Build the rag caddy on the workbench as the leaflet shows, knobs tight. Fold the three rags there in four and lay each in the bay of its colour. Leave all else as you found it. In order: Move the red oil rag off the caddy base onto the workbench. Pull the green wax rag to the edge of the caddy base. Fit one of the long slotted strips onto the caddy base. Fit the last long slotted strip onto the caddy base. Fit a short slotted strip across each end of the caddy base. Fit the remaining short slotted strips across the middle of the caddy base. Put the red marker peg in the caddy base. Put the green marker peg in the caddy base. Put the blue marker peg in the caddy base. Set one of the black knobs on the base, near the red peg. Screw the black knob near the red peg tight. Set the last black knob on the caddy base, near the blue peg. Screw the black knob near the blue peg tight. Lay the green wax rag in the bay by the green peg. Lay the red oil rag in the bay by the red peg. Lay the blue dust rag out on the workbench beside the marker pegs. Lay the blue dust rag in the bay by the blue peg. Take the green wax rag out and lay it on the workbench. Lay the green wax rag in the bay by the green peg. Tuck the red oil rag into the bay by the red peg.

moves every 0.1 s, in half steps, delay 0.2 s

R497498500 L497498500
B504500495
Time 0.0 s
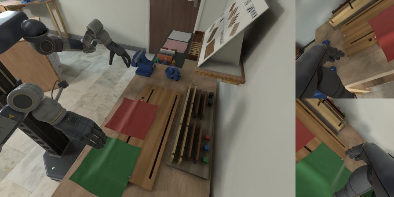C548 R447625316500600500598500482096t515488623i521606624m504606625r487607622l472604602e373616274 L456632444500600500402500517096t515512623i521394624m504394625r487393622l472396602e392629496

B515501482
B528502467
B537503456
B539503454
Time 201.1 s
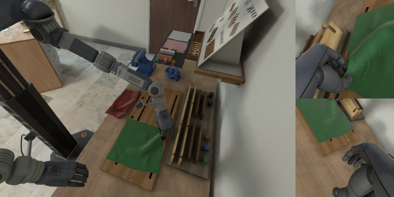C548 R432649289500600501598500518064t515507624i521586625m504586625r487586622l472589609e346559252 L519670347500600500457500590014t515467625i521439625m504438625r488438622l472436609e445605409

L497498503
hold
Lt500503500i500497500m500497500r500497500l500497500
L496498502
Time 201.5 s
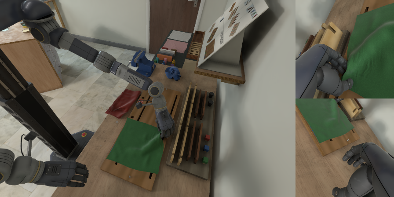C548 R432649289500600501598500518064t515507624i521586625m504586625r487586622l472589609e346559252 L520670347500600500457499590020t515471624i521436625m504436625r488435622l472433609e445605409

hold
hold
Lt500503500i500497500m500497500r500497500l500497500
hold
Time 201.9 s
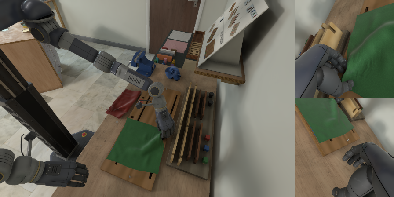C548 R432649289500600501598500518064t515507624i521586625m504586625r487586622l472589609e346559252 L520670347500600500457499590026t515474624i521433625m504433625r487432622l472430609e445605409

L497498500
hold
Lt500503500i500497500m500497500r500497500l500497500
hold
L497496503
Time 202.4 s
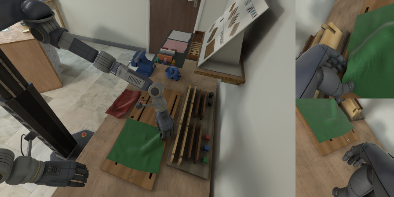C548 R432649289500600501598500518064t515507624i521586625m504586625r487586622l472589609e346559252 L520670346500600500457499590032t515477624i521429625m504429625r487429622l472427610e445604408

hold
Lt500503500i500497500m500497500r500497500l500497500
hold
hold
hold
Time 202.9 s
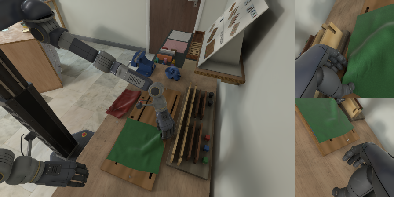C548 R432649289500600501598500518064t515507624i521586625m504586625r487586622l472589609e346559252 L520670346500600500457499590039t514480624i521426625m504426625r487425622l472423610e445604408

Lt501504500i500497500m500497500r500498500l500497500
L496496502
L497496500t500504500i500497500m500497500r500497500l500497500
L497492500t500503500i500498500m500498500r500497500l500498500
L496486502499498499500t500503500i500497500m500497500r500497500l500497500
L495482503500496500500i500498500
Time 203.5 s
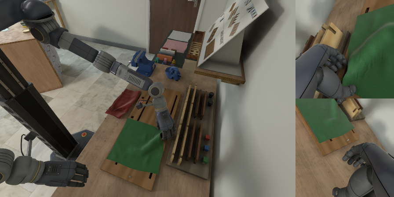C548 R432649289500600501598500518064t515507624i521586625m504586625r487586622l472589609e346559252 L520670346500600500457499590048t515485624i521421625m504421625r487421622l472419610e445603408

L495480506500494500500t500502500i500498500r500498500
L495476503l501499500
L496478504500496500500i500499500m500499500r500498500
L496482502500496500500t500501500i500499500
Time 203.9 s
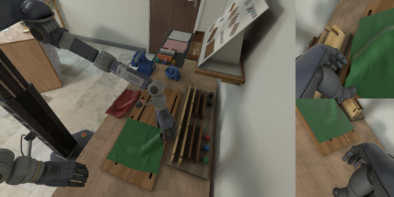C548 R432649289500600501598500518064t515507624i521586625m504586625r487586622l472589609e346559252 L520666346500600500455500589054t515488624i521419625m504419625r487418622l472416610e445606412

L495488503
hold
L497496503
hold
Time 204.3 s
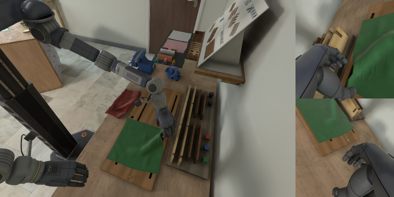C548 R432649289500600501598500518064t515507624i521586625m504586625r487586622l472589609e346559252 L519663346500600500453500588055t515489624i521418625m503418625r487417622l473415610e445606413

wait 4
L496496502
hold
hold
hold
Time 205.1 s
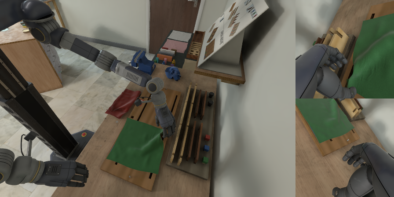C548 R432649289500600501598500518064t515507624i521586625m504586625r487586622l472589609e346559252 L519663346500600500453500588055t515489624i521418625m503418625r487417622l473415610e445606413

R512500511 L493496505500498500500l500499500
R529502518499504501500 L489494506500494500500t500501500i500499500m501499500r500499500
R544504526499506501500 L486492509500492500500
R554506532499508499500 L485490511500490500500t500502500i500498500m500498500r500499500l500499500e499510526
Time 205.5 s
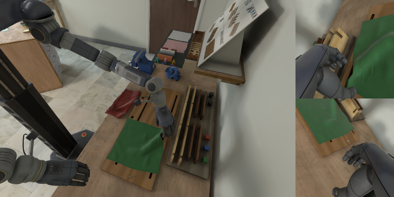C548 R435650290500600501599500516064t515507624i521586625m504586625r487586622l472589609e349561252 L518662346500600500451500587056t515489624i521418625m504418625r487417622l473415610e445607415

R559506533499508499500 L485488511500490500500t500501500i500499500
R560504532499508499500e570524514 L482490511500490500500t500501500i500499500r500499500l500499500
R558504531499508499500 L482490511499490501500t500501500i500499500m500499500
R557506532500508500500 L482488511499490501500m500499500r500498500l500499500
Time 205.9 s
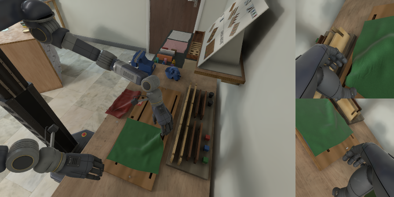C548 R448651297500600500599500511064t515507624i521586625m504586625r487586622l472589609e362567253 L515660348500600500445500583059t515490624i521416625m504416625r487416622l473413610e444610422

R557508532500508500500 L481492510500490500500t500501500i500499500m500499500r500499500
R560510529499508499500 L479494511500490500500t500501500i500499500m500499500r500499500l500499500
R560514526499506499500e561520530 L474498511500486500500t500501500
R557518524499506499500e559520533 L472502513500484500500t500501500i500499500m500499500
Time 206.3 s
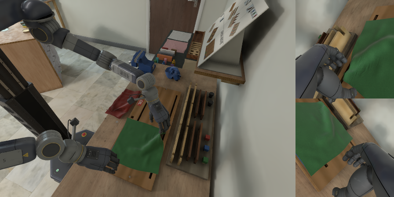C548 R462653303499600500600501504064t515507624i521586625m504586625r487586622l472589609e376573258 L512658350500600500438500579061t515491624i521415625m504415625r487414622l472412609e442614426

R556522521499506499500e554524535 L470508513500484500500
R558524519501506499500e550528537 L468512515500482500500t500501500r500499500
R559524518501506499500e548526540 L467512513500482500500
R555524517499506499500e549524544 L470510513500482500500
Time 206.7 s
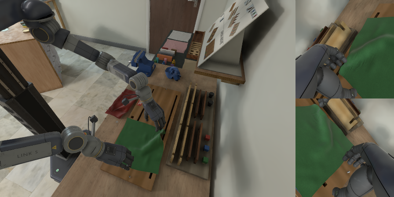C548 R473658307499600499600501501064t515507624i521586625m504586625r487586622l472589609e385576264 L506660352500600500430500571062t515492624i521414625m504414625r487414622l472412610e439617430

R543518514 L474510511501486501500
R529512510 L481506507501490501500
R514504505500502497500 L490500505
hold
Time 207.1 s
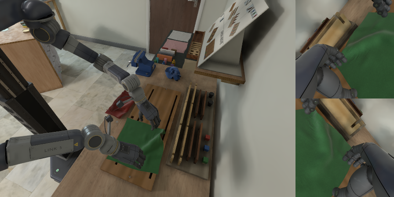C548 R485663310499600499600501497064t515507624i521586625m504586625r487586622l472589609e396582273 L501662355500600500421500562063t515492624i521414625m504414625r487413622l472412610e433623433

R497498500
R497498500500500500500
R497498500
hold
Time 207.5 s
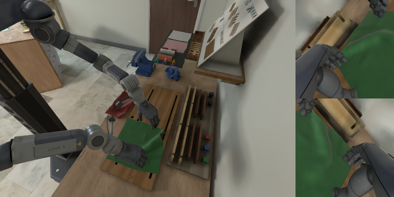C548 R486663311500600499600500497064t515507624i521586625m504586625r487586622l472589609e396582274 L500662355500600500421500561063t515492624i521414625m504414625r487413622l472412610e433624434

hold
hold
R496498499 L497500500
hold
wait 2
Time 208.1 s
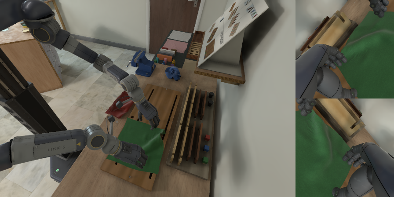C548 R486663310500600499600500497064t515507624i521586625m504586625r487586622l472589609e396582274 L500663355500600500421500561063t515492624i521414625m504414625r487413622l472412610e433624434

R499510499t500501500i500499500l500502499 L497512500l500499500
R499522499r500499500l500499500 L496524499t500499500i500501500r500501500l500501500
R497528500 L496528499l500499499
R497524500501500499500l500499500 L497524500e499502501
R499514501l499503499 L496514502l499497499
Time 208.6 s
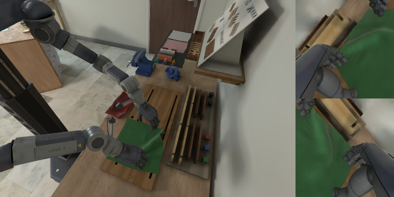C548 R486666310500600499600500497063t515508624i521586625m504586625r487586622l473585610e396585274 L500666355500600500421500561062t515492624i521415625m504414625r487414622l473414610e432625433

R497502500
L497498500
R497498500
hold
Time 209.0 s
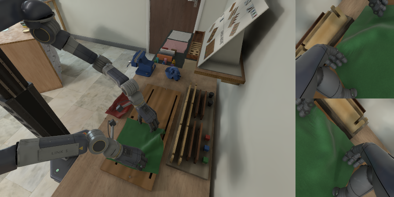C548 R486669310500600500600500497063t515508624i521586625m504586625r487586622l473584611e396586274 L500669355500600500421500561062t515492624i521415625m504414625r487414622l473415610e432625433

R499502501 L497502500
R499504501 L497506500
R497506500 L499508501
R496506502 L499508501
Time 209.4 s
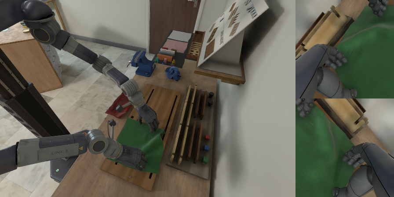C548 R486669310500600500600500497063t515508624i521586625m504586625r487586622l473584611e396587275 L500670355500600500421500561062t515491624i521415625m504414625r487414622l473415610e432625433

R496506502 L497508500
R499504501 L497508500
R499504501 L496510502i500499500
R499504501 L496510502500500500500m500500501
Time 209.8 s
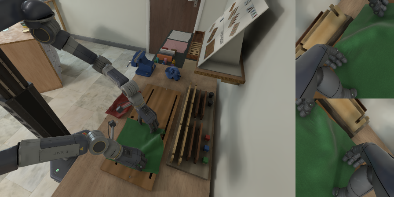C548 R486671310500600500600500497063t515508624i521586625m504586625r487586622l473584611e396588275 L500671355500600500421500561062t515492624i521415625m504415625r487414622l473415610e431626433

R499506501m501500500 Lt501500500
hold
hold
R497508500 Lm501500500
Rt501501501m500500501
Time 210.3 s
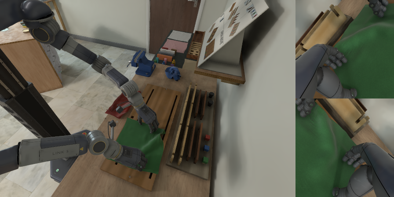C548 R486671310500600500600500497063t515508624i521585625m504585625r487586622l473584611e396588275 L500671355501600500421501561062t514492624i521415625m504415625r487414622l473415610e431626433

Rt501502500i500499500r500497500l499503499 Lt501499500r500503500l500499499
Rt501508500i500496500m500498500r500494500l499498499 Lt501493500i500504500m500502500r500506500l500503499
Rt501515499i500492500m500496500 Lt501486500i500507500m500504500
R497506500t501521498i500490499m500494499l500498498 Lt501482499i500509500m500505500l499502498
Rt501518498i500491499m500494499r500497500l500498499 Lt502481498i500509500m500506500r500503500l499502499
Rt501509499i500493500m500494500r500494500l500494500 Lt502488498i500507499m500506499r500506500l500505500
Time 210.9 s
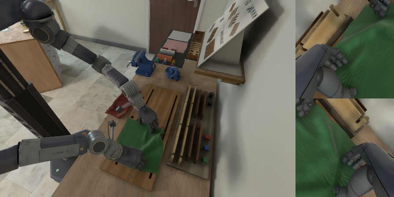C548 R485671310500600500600500497045t515520624i521578625m504582625r487580622l472581610e396588275 L499671355500600500421500561049t514483624i521420625m504418625r487420622l473418609e431626433

R497506500t500502500r500493500l500494500 Li500506499m500505499r500506500l500506500
R494508500t500496501i500499501r500497500l500498500 Lt500503501i500503500m500502500r500503500l500502500
Rt499490501i500503500m500501500r500503500l500503500 Lt499510502i500498501m500499501r500497500l500497500
Rt499487501i500505500m500503500r500506500l500506500 Lt499514502i500496501m500497501r500495500l500494500
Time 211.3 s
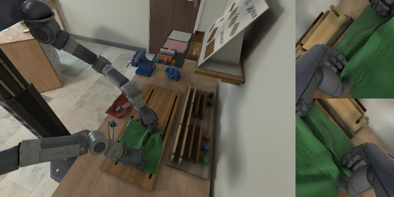C548 R486671310501600500600499497032t516528623i521574625m504576625r487574622l472575609e396588275 L500671354501600499421501561032t516472622i521425625m504424624r487426622l472424609e431626433

Rt499488501i500505500l500505500 Lt499513501i500496500r500495500
Rt500489502i500505501m500502501 Lt500512501i500496500
R497508500t500490502i500504501 Lt500511501i500497500
Rt500491501i500503500m500501501 Lt501510500i500497500
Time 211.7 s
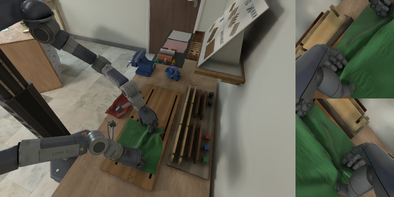C548 R486671310501600500600499497044t515519623i521577625m504578625r487579622l472581609e396588275 L500671355501600499421501561044t515481624i521422625m504421625r487421622l472418609e431626433

Rt500499500i500501500r500497500l500497500 L497510503t501503500i500499500r500503500l500503500
Ri500499500m500499500 Lt501494500i500503500m500501500r500506500l500506500
R494508500t501508499i500496500m500498500r500495500l500495500 Lt501485499i500506500m500503500
Rt501515498i500492499m500496499 Lt502478497i500510499m500505499
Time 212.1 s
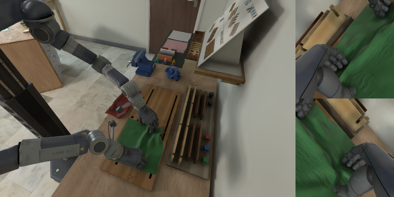C548 R486671310500600500600500497050t514515624i521580626m504579625r487577622l472579609e396588275 L500671355500600500421501561050t514486624i521420625m504421625r487423622l472421609e431626433

Rt502521496i500489498m500495498 Lt502480496i500510498m500505499r500502500l500501500
R497508500t502517497i500490499m500494499r500497500l500497500 Lt501489498i500508499m500505500r500504500l500503500
Rt501509498i500493499m500495500r500496500l500495500 Lt500498500r500505500l500505500
R494508500t500501500m500496500r500495500l500495500 L495508503t499504502i500501501r500505500l500505500
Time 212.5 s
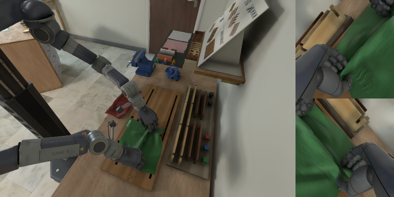C548 R486671310501600500600499497023t516534621i521571624m504573624r487573622l472575609e396588275 L500671354501600499421501561020t516464621i521430624m504427624r487427622l472425609e431626433

Rt499498501i500498500m500497500r500496500l500496500 Lt499505502m500501501l500504500
Rt499495502m500499501r500498500l500499500 Lt499506502r500501500l500501500
Rt499489503i500501502r500501500l500501500 L497510503t499509502i500500501m500502501r500498500l500498500
R494510500t499495502i500502501m500501501r500499500l500498500 L497512503t500502501m500500501r500501500l500501500
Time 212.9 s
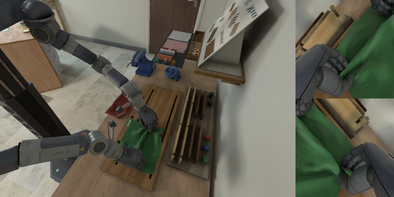C548 R486671310501600500600499497020t516534622i521568624m504569624r487568622l472570609e396588275 L500671355501600499421502561023t515468623i521431625m504429625r487432622l472430609e431626433

R494510500t500503500i500499500m500499500r500498500 Lt500496500i500502500m500501500
Rt501511497i500495499m500497499r500497500 Lt501488497i500505499m500503499r500503500l500503500
R497510500t501514496i499492499m500496499 L497512503t502484495i500508498m500505499l500502500
Rt501512496m500496499r500498500l500499500 L497510503t501487496i500509498r500502500l500502500
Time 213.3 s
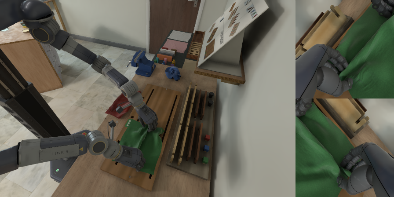C548 R486671310501600500600499497018t516535622i521568624m504568624r487567622l472568609e396588275 L500671355501600499421502561019t515465623i521432625m504431625r487433622l472431609e431626433

Rt501508498i500494499m500497500r500498500l500498500 Lm500503500r500502500l500502500
Ri500495499m500497500r500498500l501497500 Lt500496499i499505499m500503500r500503500l500502500
Rt500504499i500495499m500497500r500498500l501497500 L495510506t500497499i499505499l500503500
Ri500494499m500497500r500497500l500497500 L496510504m500502500r500502500
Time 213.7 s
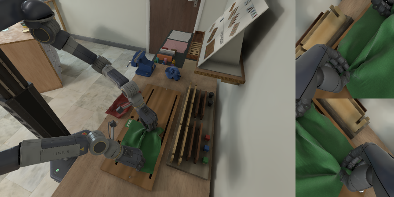C548 R486671311501600501600499497003t517546620i521563624m504564624r487564622l472566609e396589275 L500671354501600499421501561001t516453619i521438624m504436624r487436622l472434609e431626433

Rt500505499 Lt501496499i500506499m500502500r500502500l501502500
Rt500505498i499494498m500497499r500498500l500498500
Rt501506498i499493498m500497499r500498500l500498500 L496512504i500506499m500502500l500501500
L496512504t501495498r500502500l500502500
Rt501506498 Li500507498m500502499
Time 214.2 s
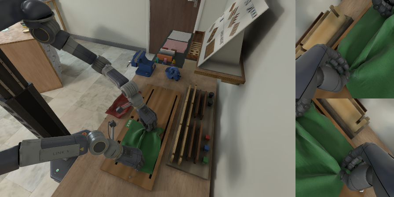C548 R486671311501600501600499497001t516546620i521562624m504563624r487561622l472563609e396588275 L500671354501600499421502561000t516453620i521439624m504437624r487439622l473437609e431626433

R494510498m500497500
Lm500502500
Rl500499500
Rt501507497i500492498m500497499r500499500 Lt500494498
Li499507498l500501500
Lr500501500
Rm500496499 Li499508498m500502499
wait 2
R494498498 L498500506m500502500
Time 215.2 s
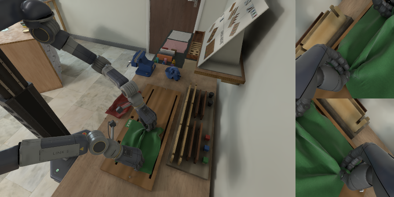C548 R486671311501600500600499497000t516546620i521562624m504561624r487559622l472561609e396589275 L500671354501600499421502561000t516453620i521439624m504440624r487441622l473439609e431626433

R493486496499502504500 L498488506503498503500t501493498
R493470496499504504500i499492498r500499500l500499500 L498472506504496501500r500501500l500501500
R491458498499506501500t501508497 L496456504503496500500t501492497i500509497m500502499
R489452501499506501500e497472492 L493452505501496501500r500501500l500502500
R486452501i500492497m500496499e497470492 L490452505501496501500i499510497m500503499r500501500
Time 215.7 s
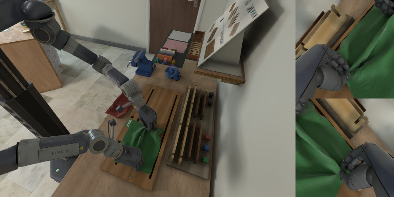C548 R485667310499600500600501495000t516546621i521561625m504561624r487558622l472560609e395585274 L500667355500600501420500560000t516453621i521439625m504440624r487442622l472440609e432625433

R487456502500504500500e497472492 L492454503500496500500
R487458502500506500500t501509496r500499500l500499500e498472493 L492456503500494500500
R486456501500506500500 L490458505
R485456502 L489456503500496500500t501492496r500501500
